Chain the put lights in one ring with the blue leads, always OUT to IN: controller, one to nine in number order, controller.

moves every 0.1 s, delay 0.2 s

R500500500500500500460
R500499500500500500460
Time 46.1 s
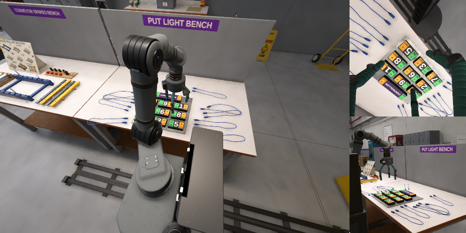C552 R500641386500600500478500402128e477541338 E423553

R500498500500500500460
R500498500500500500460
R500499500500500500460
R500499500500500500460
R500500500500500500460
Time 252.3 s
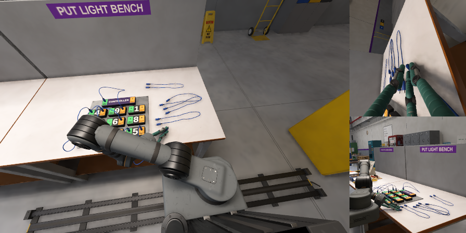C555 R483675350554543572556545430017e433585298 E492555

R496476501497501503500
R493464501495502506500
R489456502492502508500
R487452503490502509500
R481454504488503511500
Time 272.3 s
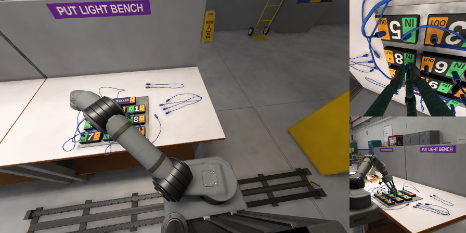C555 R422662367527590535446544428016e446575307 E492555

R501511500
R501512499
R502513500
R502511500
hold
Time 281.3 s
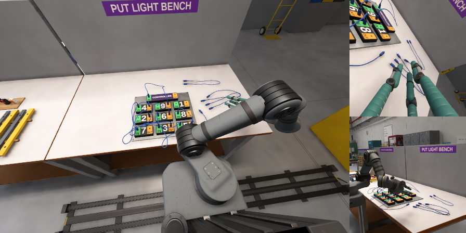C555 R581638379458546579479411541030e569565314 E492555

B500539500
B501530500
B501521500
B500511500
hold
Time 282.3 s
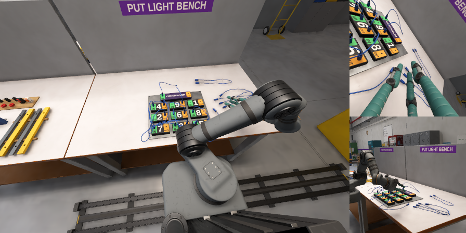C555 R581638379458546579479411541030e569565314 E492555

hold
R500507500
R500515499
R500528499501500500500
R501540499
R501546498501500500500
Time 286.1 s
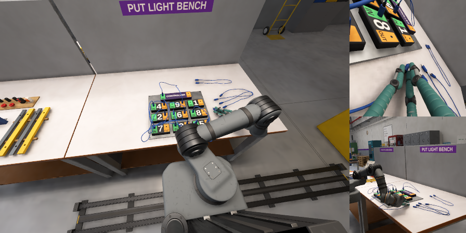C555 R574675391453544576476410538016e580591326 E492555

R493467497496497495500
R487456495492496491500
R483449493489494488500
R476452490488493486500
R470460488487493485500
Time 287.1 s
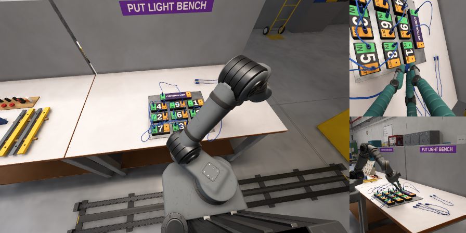C555 R550643381470583546437446556016e529546316 E492555

R444500477483492481500
R444500477483492481500
R444499477483492481500
R445499478484492481500
R446500478484492481500e462512509
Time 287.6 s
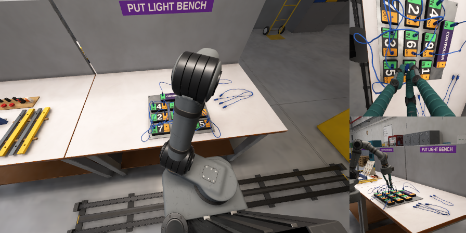C555 R519642369498599514417491555016e504542307 E492555

R448503479485493481500
R451508480486494482500
R461517485488495486500
R472524489491496491500
R484522493494497495500
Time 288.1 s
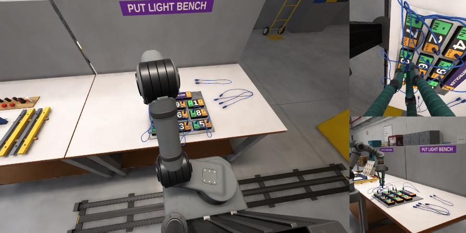C555 R490645358533594489415534540016e482551316 E492555

R492516496
R497508498499500500500
hold
hold
hold
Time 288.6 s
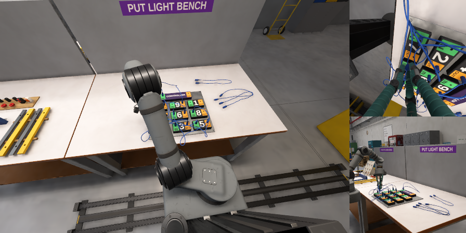C555 R484653355540590483417544534016e476556321 E492555

hold
hold
hold
hold
hold
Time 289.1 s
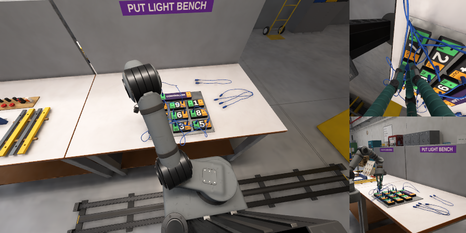C555 R484653355540590483416544534016e476556321 E492555

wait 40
R498506501
R497512502
R496516503
R496516503
R497512501
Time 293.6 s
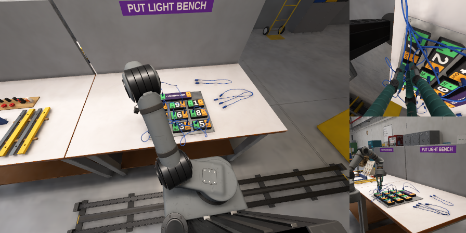C555 R483656355540590483417544534016e474559323 E492555

R499507500
R500503500
hold
hold
hold
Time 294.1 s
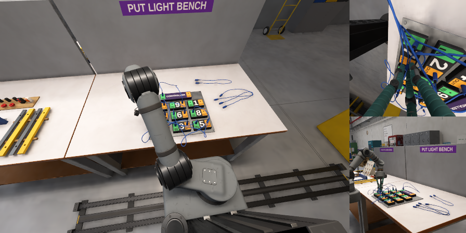C555 R482661356540590483416544534016e473561324 E492555

hold
R498501505
R495501510
R494502511
R495502509
R500500501
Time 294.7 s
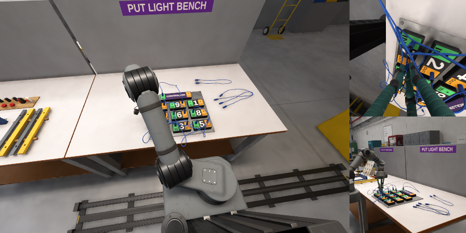C555 R480661359540590483417544533016e472562327 E492555

R504499492
R506498489
R505498490
R503499494
R501500498
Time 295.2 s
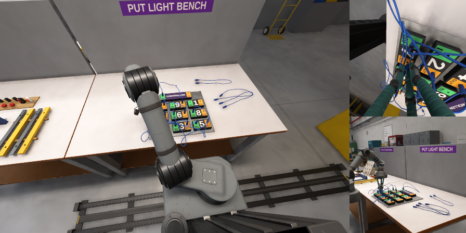C555 R482661356540590484416543534016e473560325 E492555

hold
hold
hold
R500503500
R500506500
R500506500
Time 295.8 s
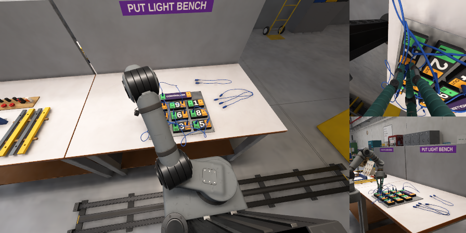C555 R482661356540590483416544534016e473561325 E492555

R500504500
hold
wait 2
R500503500
R500505500
R500507500
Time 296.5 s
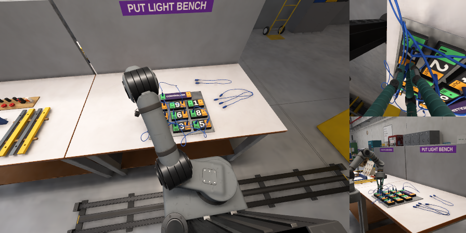C555 R482663356540590483417544534016e473561325 E492555

R500509500
R500510500
R501509500
hold
hold
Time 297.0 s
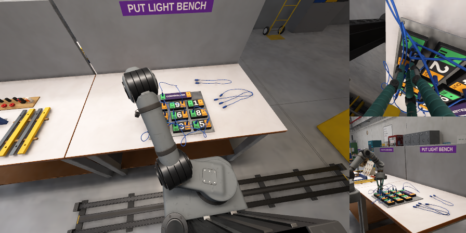C555 R482664356541590483417544534016e472563327 E492555

hold
R500505500500500501513
R500501500
R500499500
R500497500
R498495501
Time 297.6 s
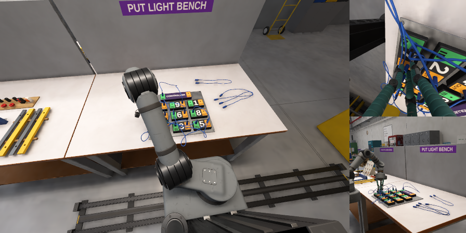C555 R482665356541590483417544533027e473562326 E492555

R496490502500500501500
R495479504500502502500
R496469507501504503500
R501462512501509507500
R506461517500514511500
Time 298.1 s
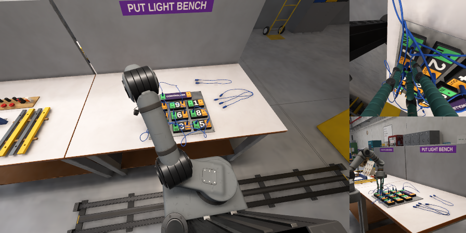C555 R480657357538591483416542535029e475558324 E492555

R512470523499519514500
R515482528498523517500
R517492531497525518500e539505531
R518498532495526519500e541512535
R518500532494526519500
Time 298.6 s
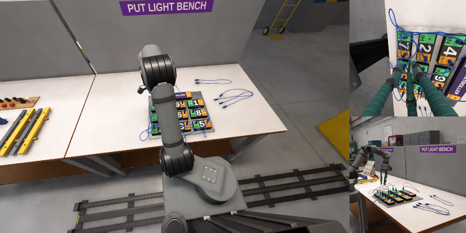C555 R485642369509596475424523561029e493554334 E492555

R518501534492526518500
R518501533490526518500
R518502533489525518500
R517501532488524518500
R517501532486523518500
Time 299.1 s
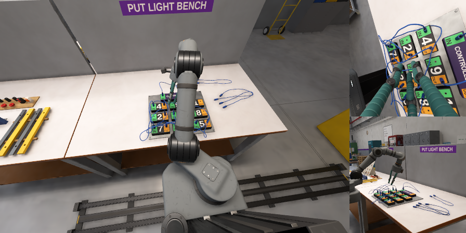C555 R495642386463587468456514589029e517565355 E492555

R517500533484522518500
R518499533483521517500
R517496532483518516500
R515494529484516515500
R510494521488512511500
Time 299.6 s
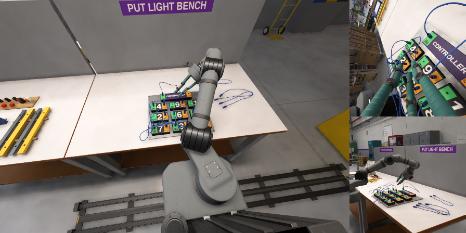C555 R505641404426560469486532594029e544585374 E492555

R506496513493507507500
R501498506497503504500
hold
hold
hold
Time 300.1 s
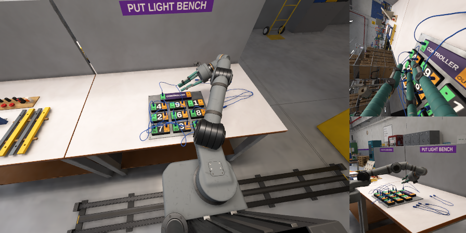C555 R509639412414543472493545589029e554595378 E492555

hold
R500500500 B500497500
B499490500
B499479500
B500468500
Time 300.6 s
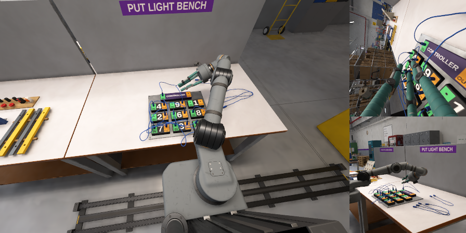C555 R509639412414543473494545589029e555595378 E492555

B500458500
B499450500
B499444499
B500439499
B500435500
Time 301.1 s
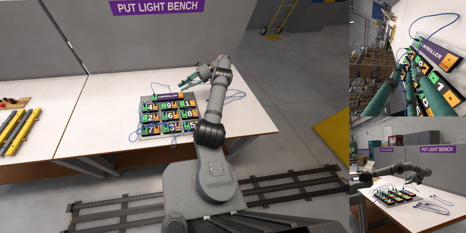C555 R509639412414543473494545589029e557595378 E492555

B499433500
B499433500
B500436499
B499440499
B499446500
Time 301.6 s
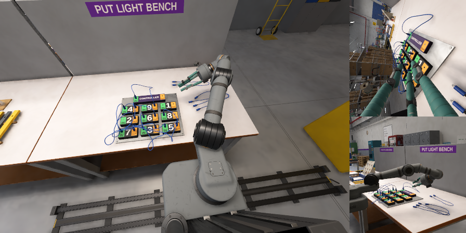C555 R509639412414543473494545589029e557595379 E492555

B500452500
B500461500
B500471500
B500482500
B500492500
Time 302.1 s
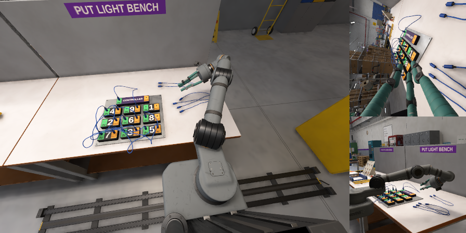C555 R509639412414542473494545589029e554595378 E492555

hold
hold
hold
hold
R501506500
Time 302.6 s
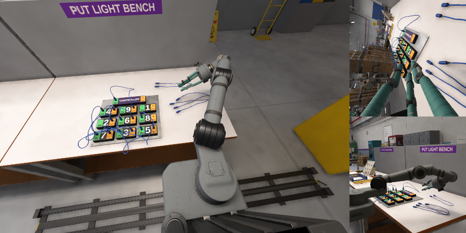C555 R509639412414543473494545589029e554595378 E492555

R501515500
R502529501
R504540501500500499500
R504545501
R504543501
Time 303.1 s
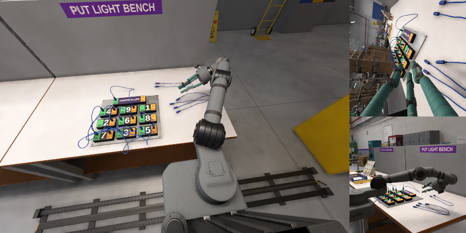C555 R510648412414543472494545589029e555603379 E492555

R503533501
R502520502500501499500
R501509501
hold
hold
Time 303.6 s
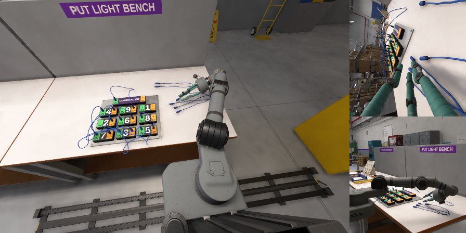C555 R511665412414543472494545589029e557615379 E492555

hold
hold
R493503499
R484506498
R473510496e476499497
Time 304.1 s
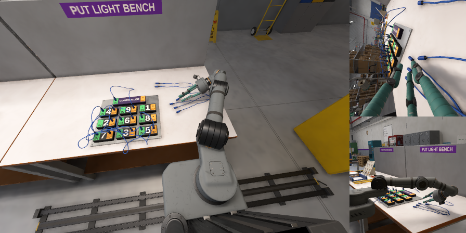C555 R510666412414544473495545589030e555615380 E492555

R467513495501501499500e470500497
R471513495
R481511496
R491507498
R496504499
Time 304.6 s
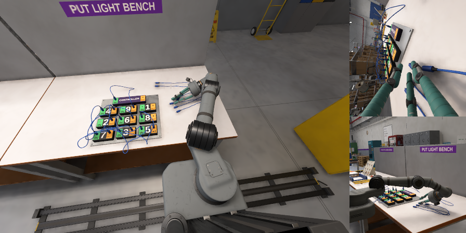C555 R497671410414544474496544589029e544614378 E492555

hold
hold
R500500500
hold
hold
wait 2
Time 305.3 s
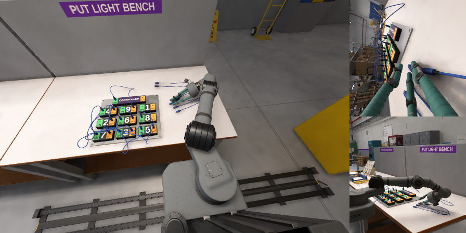C555 R495672410414544474496544589029e542614378 E492555

R500501500
hold
R500502500
R500502500
R500502500
R500502500
R500502500
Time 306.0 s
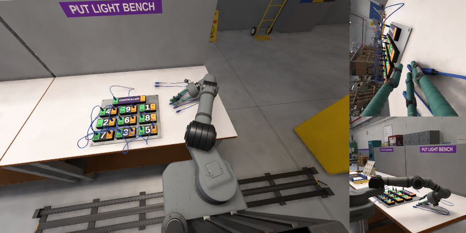C555 R495673410414544474496544589029e543615378 E492555

R500502500
R500500500
hold
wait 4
R499502499499501500477
R498503499
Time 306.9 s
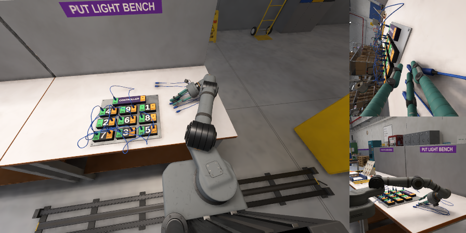C555 R495673410414544474496544589029e543615378 E492555

R498504498
hold
R499501499
hold
hold
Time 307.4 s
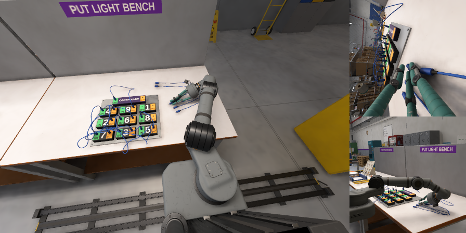C555 R495674410414544474497545589017e542615378 E492555

R500497500
R499491500501499499500
R495479501504497496500
R491467501507494492500
R485457501512491486500
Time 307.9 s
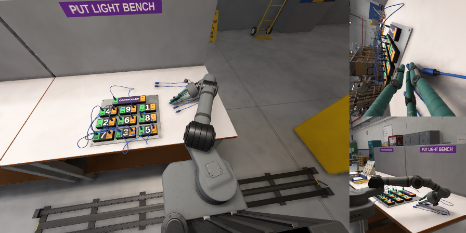C555 R494669410415547474496543590017e540610377 E492555

R480453501516489482500
R473460501518488480500
R468471502519487479500
R464484504519487479500e444476477
R461493504519487479500e443483475
